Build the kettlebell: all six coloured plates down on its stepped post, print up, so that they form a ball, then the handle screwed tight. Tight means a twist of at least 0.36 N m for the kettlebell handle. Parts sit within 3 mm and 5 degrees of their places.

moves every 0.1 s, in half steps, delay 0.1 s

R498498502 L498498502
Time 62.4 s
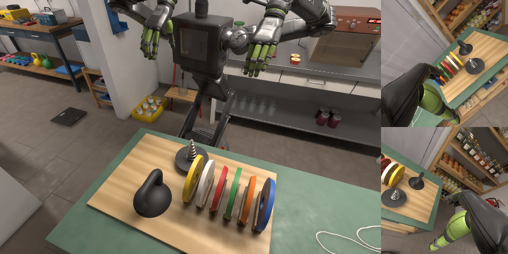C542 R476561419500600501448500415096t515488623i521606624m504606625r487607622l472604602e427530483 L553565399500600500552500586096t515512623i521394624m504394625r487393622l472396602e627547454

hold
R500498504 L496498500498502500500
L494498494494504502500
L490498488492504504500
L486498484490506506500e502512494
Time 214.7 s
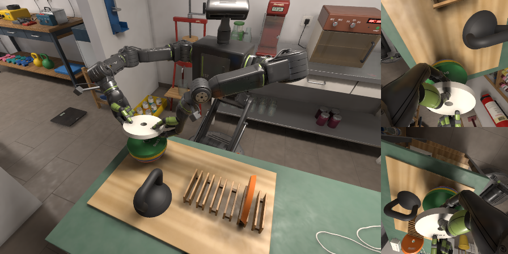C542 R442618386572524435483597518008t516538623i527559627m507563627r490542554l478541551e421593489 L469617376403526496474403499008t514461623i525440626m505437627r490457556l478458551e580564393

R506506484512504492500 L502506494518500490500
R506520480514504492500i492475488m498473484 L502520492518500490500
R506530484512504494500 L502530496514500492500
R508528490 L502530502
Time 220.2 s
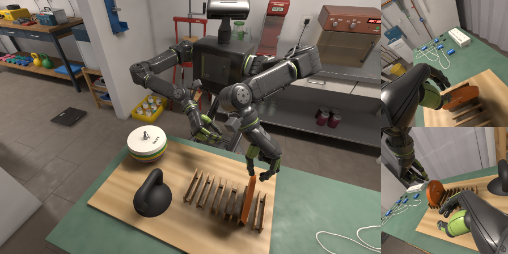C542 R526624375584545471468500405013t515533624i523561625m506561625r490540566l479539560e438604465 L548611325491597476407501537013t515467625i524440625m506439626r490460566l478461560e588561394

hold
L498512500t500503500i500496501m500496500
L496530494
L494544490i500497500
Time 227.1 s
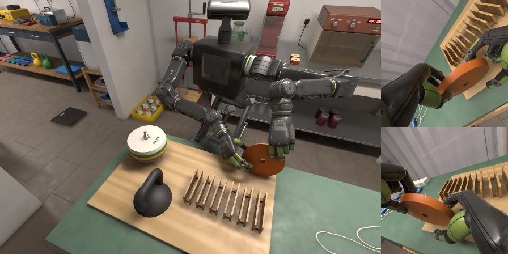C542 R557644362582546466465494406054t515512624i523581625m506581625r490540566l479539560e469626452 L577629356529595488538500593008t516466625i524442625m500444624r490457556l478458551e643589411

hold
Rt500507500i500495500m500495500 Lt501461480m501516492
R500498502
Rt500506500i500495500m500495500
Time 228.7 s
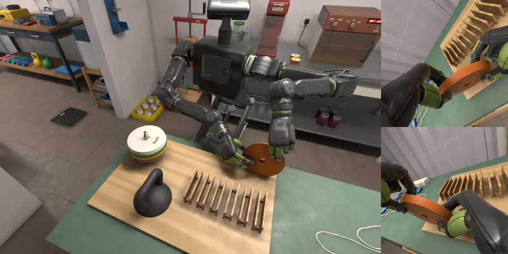C542 R557644362582546466465494406013t515531625i524559626m506560625r490540566l479539560e469626452 L577629356529595488538500593008t516465625i524442625m506442625r490457556l478458551e643589411

Ri500494500m501500500
Rt501510497i499497498m500497498
Rt502526491i498492496m499491495r500500497l500500498
Rt504537484i497485493m499485492
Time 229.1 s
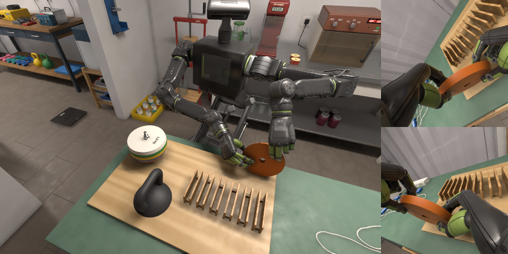C542 R557644362582546466465494406011t515532625i524557626m506558625r490540566l479539559e469626452 L577629356529595488538500593008t516465625i524442625m506442625r490457556l478458551e643589411

Rt505537482i497482492m499483491r500500497l501500497
R498494502m498482491r500500497 L500494504
R500474502498500496500r500500497l501500498 L500482504502500504500
R500450504498498492500t504537482r500500497l500500498 L498466506506500508500
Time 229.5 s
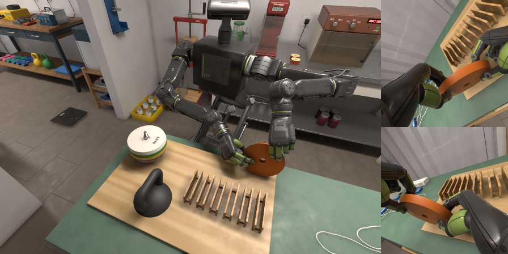C542 R557644362582546466465494407008t516534624i527556625m510557625r490540562l479539556e469626452 L577629356529595489537500593008t516465625i524442625m506442625r490457556l478458551e644590411

R486438512510494486500t506537481m495484491r500500497l500500498 L486456506520496512500t498462480
R468440522524488482500 L470456508536490516500
R456440524532488478500t509538481r500501497l500501498 L460458508544486522500
R454442524532490476500 L460458506544482526500
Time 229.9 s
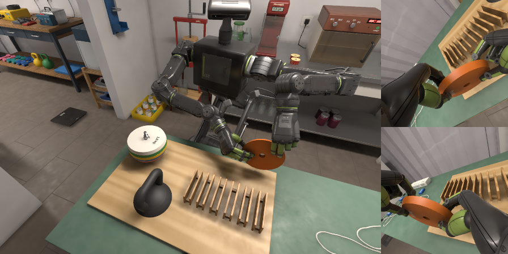C542 R553635364588541476469510405007t513533624i528555625m509556624r490540559l479540554e460612452 L574621357518598508533487593008t515465625i524442625m506442626r490457556l478458551e639584408

R458446522530494474500i492482492l500501498 L464460506542478528500
R460448522530498474500t510538481i492482491r499501499 L468464508540476530500
R460452522530502474500 L472470510538474528500
R460458522530504474500 L472472510536470528500e488488494
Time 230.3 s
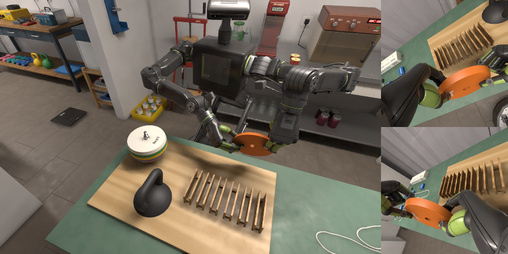C542 R544624369595529486475537410008t512534624i520556625m509556624r490541557l478541552e451602455 L565615359493592539523464590008t512464624i524442625m506441626r490457556l478458551e634580404

R460466522532508474500t512538481i501482492r500502499l500501499 L474478510536466526500
R462470520532510476500 L476484510534464524500t504465482i497517493m499520490
R462474520532512478500 L476490512534464522500
R464480520532514478500 L478494512534462522500
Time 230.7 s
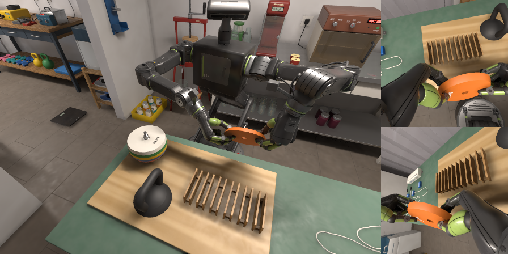C542 R536618372598515485478561424007t514533624i528555625m510557624r490543556l478542551e445601459 L558611361465576555509444582007t508463624i525443625m505439626r490457556l478458551e633580404

R466484520534516480500e478484516 L478500514534460520500t509465482i495514494m501521489
R466486518534518482500t511538480m495482491 L480504516534460518500
R466488518534520484500 L480504516534460516500t512466483m501523488
R468488518534520484500t513538480i491483491 L480504518532458514500i497515493
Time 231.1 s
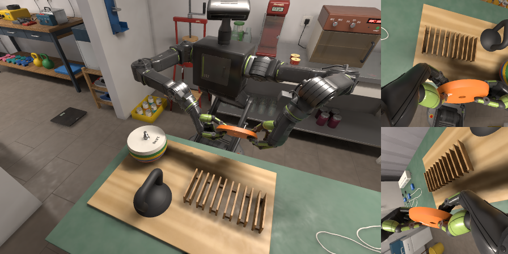C542 R528616375596507475480581445007t513534624i529554625m509558625r490543556l478542551e440597463 L552612364438554558497425566006t506462623i524443625m504438627r490457556l478458551e636584405

R468488516534522486500 L480506520532456510500
R468488516536524488500t515536481i491483491m496479489 L478506520532456508500e516506512
R466488518536524490500 L476504522532456508500t514467483i496515493m496524487
R464488518536524492500t517536481i492482491m496477488 L472504524530454506500
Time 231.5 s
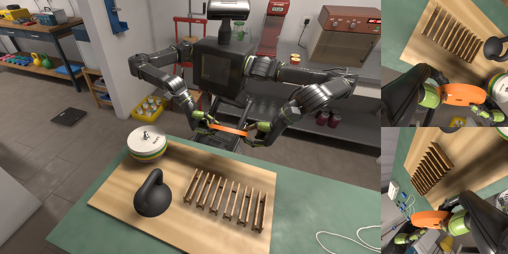C542 R521615377591508460480594473007t511536623i527554625m508561626r490543556l478542551e438592466 L546613366418536545485411543005t506461622i524444625m509438627r490457556l478458551e639586407

R456488516534524494500 L462506526530454502500t516468484
R446488516534526496500t518535481 L450504524530454500500t517468484i497517492
R428490516530524498500i500480491 L430502526526458498500
R410490514524522500500 L412502528520464498500t517468484i497520491m499525486
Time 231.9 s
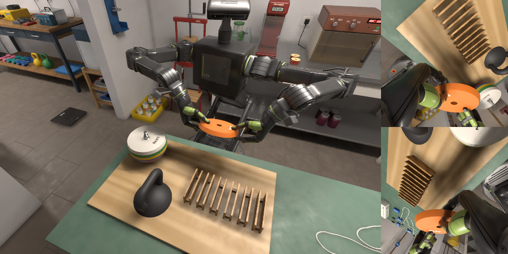C542 R510614380583517447480598501008t513536623i518558626m508561626r490543556l478542551e434586471 L536614370406526522477404515007t507460622i523441626m506438627r490457556l478458551e637584405

R398494512516518498500 L398502526514474498500e436452464
R396494510508514498500t514533483m498478489 L394504522508482498500e422448462
R396496510504512498500 L394502520504488498500e414452464
R398496510500510498500t511532483i502476489m498475486 L396502518502490498500e408458468
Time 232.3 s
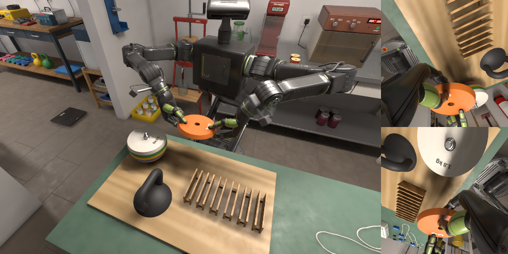C542 R488615382577524441481597515008t517538623i517561626m506562627r490543555l478542550e428587479 L514615373404526508474403502007t511461623i523439626m508438627r490457556l478458551e621574397

R400496508498510498500t509530484i503474489 L396500518500492500500t513468484i497523490m497525486e402462474
R398496508498510498500 L394502518498492500500e398468478
R396496510498508498500t506529485m497473485 L394502518498492500500e392470484
R398496510498508500500 L398500516498494500500e392472492
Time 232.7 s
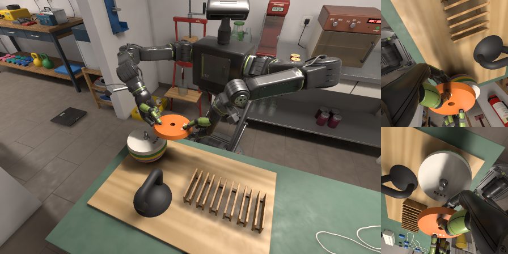C542 R465616384574524437482597516008t520538623i521561627m508562627r490543555l478542550e423590486 L492616375403526502474403500008t516462624i532441626m507438627r490457556l478458551e600567393

R410496508498508500500 L408502514498494498500e402480498
R426494506t505529485i498474488 L422500514500494498500
R446494504498506498500 L444498512t509467483i488522489
R464492502 L462498510498496500500
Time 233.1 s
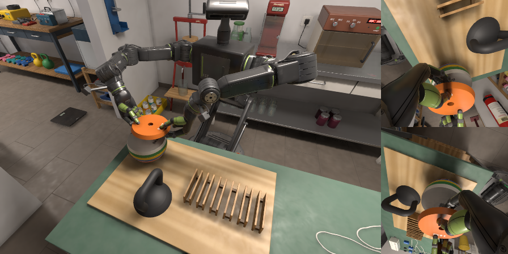C542 R446617386572525435482597517008t519538623i523560627m507562627r490543555l478542550e421591489 L472617377404526498474404498008t516462624i531441626m507438627r490457556l478458551e583565392

R484492500 L482498506
Rt505529485i495476489m498473484
R506490498498504500500 Li490524489
hold
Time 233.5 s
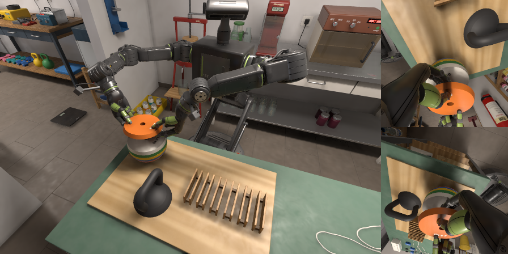C542 R442618386571524434483597517008t518538623i522561627m506562627r490543555l478542550e421591489 L468617377403526497474403499008t516462624i529440626m506438627r490457556l478458551e580564393

R508492496t505528486i499474488 L502496502500500498500
R510500488506502494500 L504502492508500494500
R514510478512502488500 L506508484514500490500
R514518478510502490500t504528486 L508516484512500492500
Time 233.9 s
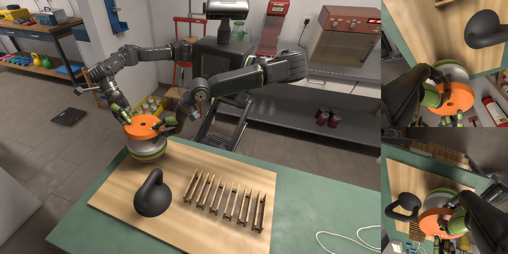C542 R442619385571526435485597521008t518538623i521561627m505562627r490543555l478542550e423592485 L469618376404529497471404495008t516462624i524440626m506438627r490457556l478458551e579566392

R512518488 L506520494506502496500t510468484i495524489
R510506498500500498500t503528487 L502510504502502498500
hold
R508490500 L502494506t508468484i492524488
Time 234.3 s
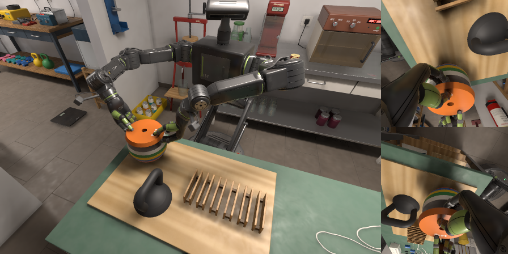C542 R443623383572526436488596526008t518538623i522560626m506562627r490543555l478542550e424593483 L470622374405531499469405491008t517462624i528440626m507439627r490457556l478458551e579569391

Rt502528487i498475489
R508496498t501521491i499480492m499479489 Lt506475489i494519492m499519490
R508496498t501507498i500493498m500492497 Lt503492497i501508497m500507497
Rt500499500i499501500m502501500 L500496504t501501500i505500500m500499500
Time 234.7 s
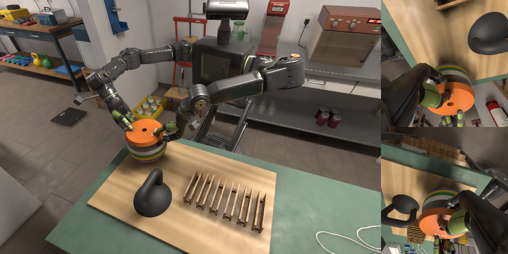C542 R443623383572526436488596526009t517538624i523560627m500562627r490543555l478542550e424593483 L470622374405531499469405491009t516462624i523439626m508438627r490457556l478458551e579569391

Rt500498500i499503500m504502500 Lt500503500i503498500m499498500
Rt500497500i499501499r500500499 Lm499500499
Rm501496498 Lt500503500i501500499
Rm501494498 L504496500m499506498
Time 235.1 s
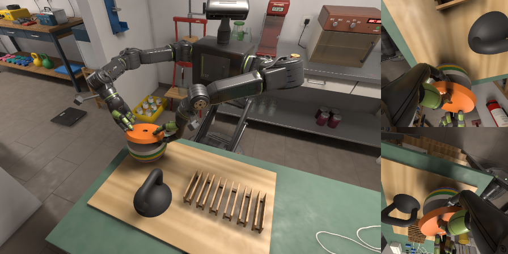C542 R443623382572525436488596525018t517535624i522566627m505571629r490543555l478542550e424593483 L470622374405532499469405491017t517465624i527436626m508430628r490457556l478458551e578569391

R498500508i499497500m501492497 L512498502i501501499
R490502514i499496500m500491497 L522500502i500502500m499508497
R482506518m500491497 L528504500m499509496
R480510522i499496499m500491496 L530506500m499509496
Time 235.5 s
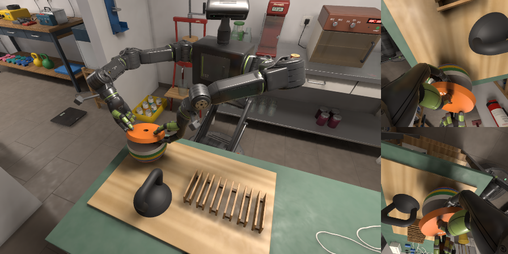C542 R442623383572525436488596525017t517535624i521565627m506569629r490543555l478542550e424594484 L472623374405531499469405491017t517466623i528436626m507431628r490457556l478458551e581569391

R480512522m500492496 L528508502m499509496
R480514522m499493496 L524504504m499510496
R480514522 L526504502m499511496
R480510522 L528502502m499509497
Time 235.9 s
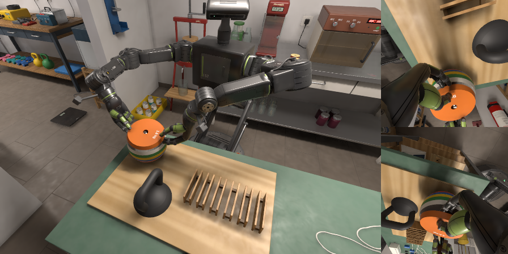C542 R438625387572525436488596525012t517535624i521562626m505561625r490543555l478542550e422595488 L477625374405531499469405491015t517466623i528437626m506435626r490457556l478458551e586570390

R480494526i501501500m500498499 L534494504i498500500m500502500r500502502l500501501
R478468534 L540474508t499501501i497501500m500498502r500502506l501503503
R488430538i501501500r500499501l500500501 L538438518i497502500r500500505l501502506e536470516
R498410540502504498500t499499501i501500500m501500501r500497503l500498504 L532410524r500500503l501501504
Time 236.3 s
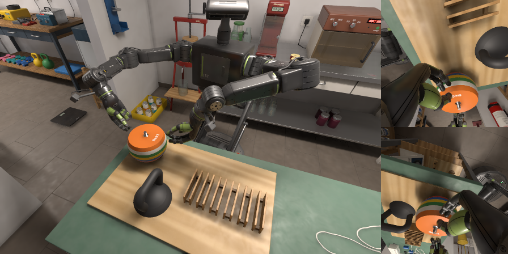C542 R434622393572525435488596525012t517535624i521563626m505561625r490543555l478542550e419593493 L484621375405531499469405491013t516467624i526438626m506440625r490459560l478460553e594567392

R508406542510516492500t498499501i502499500r500499505l501497504e494452530 L538404526t499500500i499501500r500500502
R514418542518528484500t498499500i502498499m501500500r500499504l500499504 L548412522r500500502l500500502
R518438536524538478500r500500507l501500502 L554434518m501500499r500500502
R520460530528544474500l500500502 L554456512r500500502l500500502
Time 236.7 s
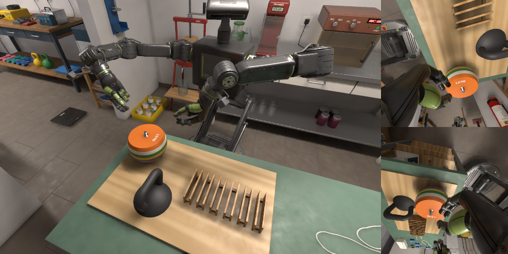C542 R435603401564526427501594534013t516534624i524561625m506561625r490541560l478540555e418584501 L493602380405531499469405491013t515467624i524439626m506439626r490459563l479460557e604561397

R522476526530548472500r500500504 L552470508500500500500r500500502l500500502
R522482524530548474500l500500502 L552478506
R522486522530546474500r500500501 L552484504r500501501
R522490520530546472500l501500502 L550486504r500501501
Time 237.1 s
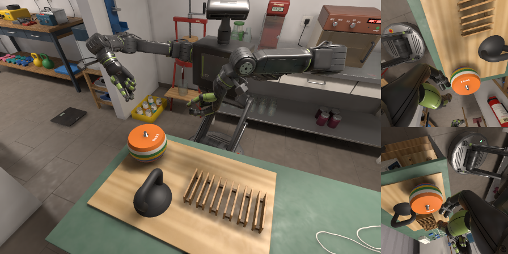C542 R439599406541533415533582548012t515533624i524561625m506561625r490540565l478539557e417581506 L504596382405531499469405491013t515467624i524439626m507439625r490459565l478460559e615563400

R522492518530546472500 L550488504e540508516
R522492518530548474500 L550490504
R520492518530548474500l500500501 L548490504
R520492518530548472500e504478512 L548490504
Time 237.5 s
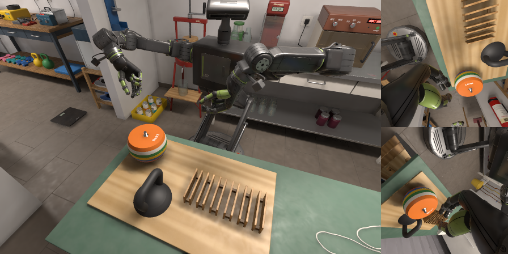C542 R442598409517547413565561546012t515533624i524561625m506561625r490540566l479539559e417578510 L515594383405531500469405491013t515467624i524439626m507439625r490460566l478460559e624566403

R520492516530548472500e506474510 L550490504
R520492516530546474500 L550490504
R520492514530546474500 L548490504
R520492514528548474500 L548490504498500498500
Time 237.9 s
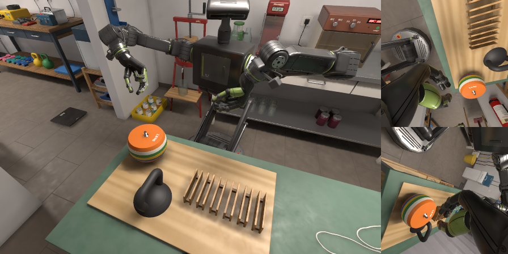C542 R446597413499564423588537530012t515533624i524561625m506561625r490540566l479539560e419573511 L526592383405531500469405491013t515467624i524439626m507439625r490460566l478460559e632571406

R518492514528548474500 L548490506
R518492516530548472500 L548488506
R518490514530548472500 L548488504
R516492512530548474500 L548490504
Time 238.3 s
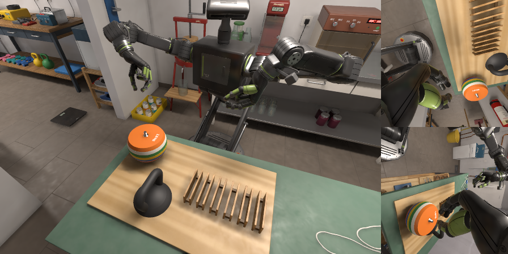C542 R449597416489581442599514500012t515533624i524561625m506561625r490540566l479539560e420569512 L537590384405532499468406492013t515467624i524439626m507439625r490460566l478460559e639577410

R516494514528546474500 L548490504
R514494514528546474500 L548488506
R514492514530548474500 L548488506
R514492514530548472500e510476506 L546490504
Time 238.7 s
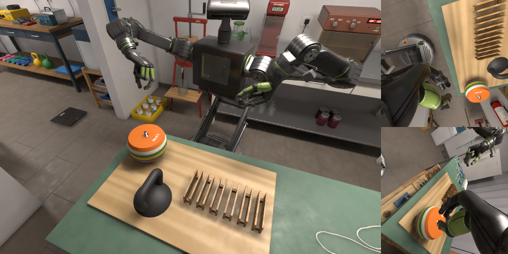C542 R452596420489593466594499467012t515533624i524561625m506561625r490540566l479539560e422565513 L547589385405532499468405492013t515467624i524439626m507439625r490460566l478460559e644584413

R512494512528546474500e510476508 L546490504
R510496512526542476500 L542490504
R508496510520534482500 L532492504
R506496508514524488500 L522494502
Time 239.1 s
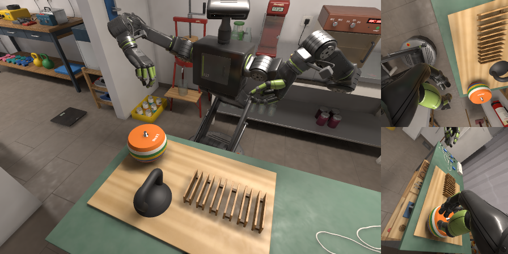C542 R455595423499599488577493437012t515533624i524561625m506561625r490540566l479539560e423561515 L557587386405532500469405491013t515467624i524439626m507439625r490460566l478460559e647589416

R502498504508512494500 L510496502
L502498502
hold
hold
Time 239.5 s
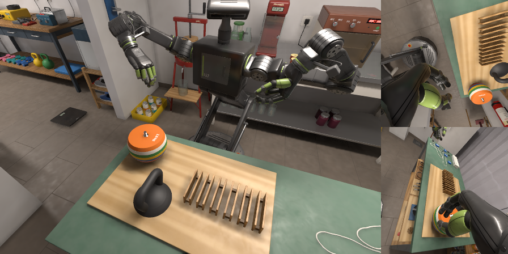C542 R456595423502600493572493431012t515533624i524561625m506561625r490540566l479539560e424560515 L559587386405532500468406491013t515467624i524439626m507439625r490460566l478460559e648590416

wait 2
Rt499495502i500506502m500503501r500499501
Rt499481503i500520503m500514503r500497512l501498505
Rt500467501i499531501m499527503r498508537l501500525
Rt501463497i498532498m498537499r497540552l497524545
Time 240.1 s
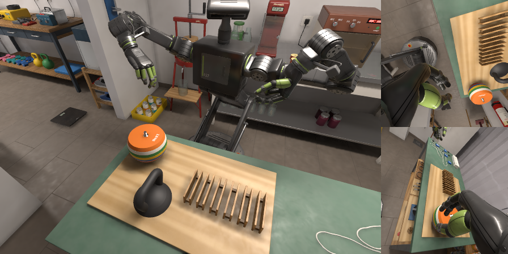C542 R456595423502600493572493431049t515515627i524581628m506576628r490538584l480536569e424560515 L559587386405532500468406491013t515467624i524439626m507439625r490460566l478460559e648590416

Rt501473496i497525496m498527498r496565539l491558537
Rt500486497m498518497r499548516l493561514
Rr501523500l497535498
Rr501512498l500512495
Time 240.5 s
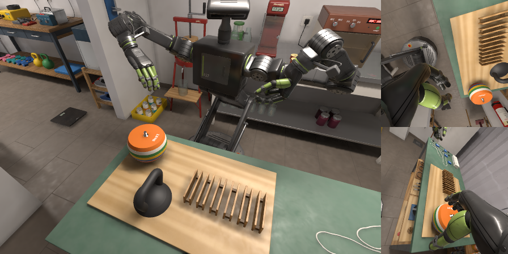C542 R456595423502600493572493431096t515488623i521606624m504606626r487598623l472599605e424560515 L559587386405532500468406491013t515467624i524439626m507439625r490460566l478460559e648589416

Rm500501500l500505497 B501500501
Rr500505499 B505501509
Rl500501499 B514503524
B524506541
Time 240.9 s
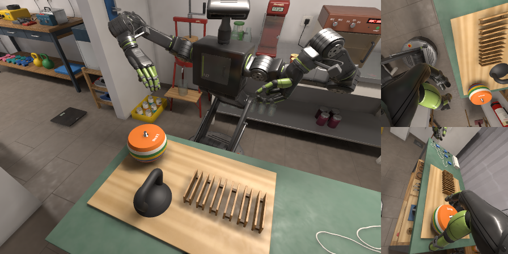C542 R458595419502600492574493433096t515488623i521606624m504607625r488607622l472603602e423560508 L562586385405532496469405491013t515467624i524439626m507439625r490460566l478460559e650589417

R498502492l501499501 B532508554
B537510563
B540511567
Rl500501499 B539511567
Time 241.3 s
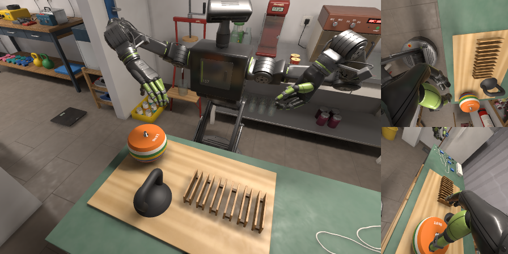C542 R470595389504600493585493447096t515488623i521606624m504607625r488607622l473603603e419560471 L578587373407532480471406485013t515467624i524439626m507439625r490460566l478460559e659589422

B535509561
Rl499502499 B529507550
B521505537
B512503520
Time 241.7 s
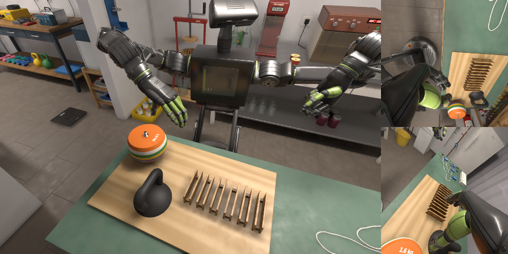C542 R485595365505600494592494461096t515488623i521606624m504607625r488607622l472603603e422560439 L595587367412532466474406480013t515467624i524439626m507439625r490460566l478460559e666590428

hold
hold
hold
R498500500500500498500
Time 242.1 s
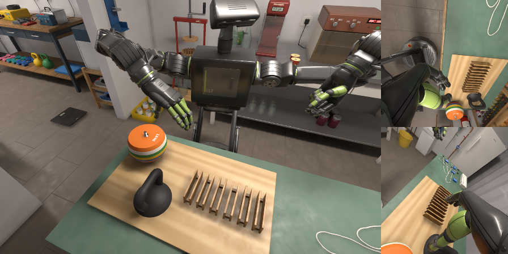C542 R486595365505600494592493462096t515488623i521606624m504607625r488607622l472604602e422560437 L595586368412532465474405481013t515467624i524439626m507439625r490460566l478460559e667590428

hold
hold
hold
hold
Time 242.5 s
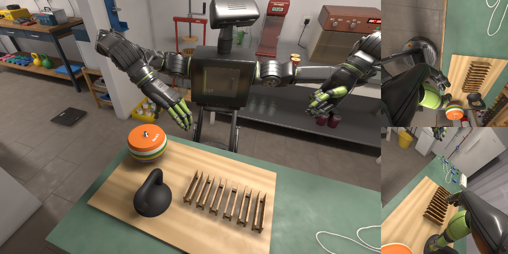C542 R486595364506600494592493462096t515488623i521606624m504607625r488607622l472604602e422560437 L596587367412532465474406480013t515467624i524439626m507439625r490460566l478460559e667589428

R492504490t500505501i500495501m500494499r500494500l500496502
R482512476t500512501i500488501m500488500r500488500l501491505
R472522458t500515501i500486501m500488500r500488500
R464528444t500513500i500488500m500487500r500488500l500494503
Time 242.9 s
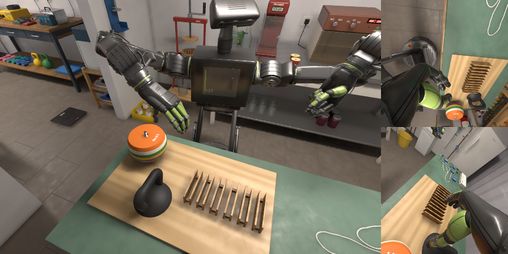C542 R483598359506600494592493462080t515499624i521594626m504596625r488595622l472597606e422562434 L596587367412532465474406480013t515467624i524439626m507439625r490460566l478460559e667589428

R458536434500500502500t500511500i500489500m500488500r500488500l500492503
R454542428t500505500i500498500m500498500r500494500l500493502
R454548430t501518499i500492500m500496500r500496500l500493501
R456554434500500502500t500505500i500498500m500498500
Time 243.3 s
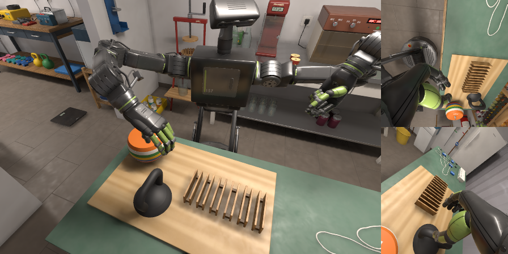C542 R473607344505600495592493462059t515512624i521585626m504587625r488585622l472587609e426568424 L596587367412532465474406480013t515467624i524439626m507439625r490460566l478460559e667589428

R462560442t501515498i500490499m500493499
R470560454t499493500i500501500m500498500
R480548470
R488534486
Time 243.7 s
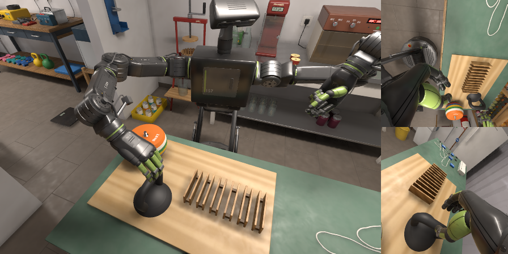C542 R467620333504600495593494462053t515514624i521581626m504583625r488584622l472586609e430576415 L595587367412532465474406480013t515467624i524439626m507439625r490460566l478460559e667590428

R494518496
hold
hold
hold
R500510502500502500500
